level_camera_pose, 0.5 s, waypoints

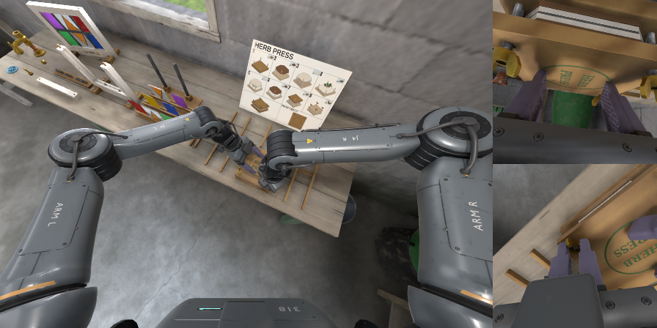R 85 642 167, 0 100 0, -58 0 82, 15. L 42 648 258, 64 70 -30, 43 0 90, 70. Base. Head 0 69. Camera 727, 0 93 37, 100 0 0
R521661292500600500442500582015 L510662315564570470543500590070 B500500500 E500500

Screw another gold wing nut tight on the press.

R521661292500600500466499594011 L510663314564571470543500590070 E499500
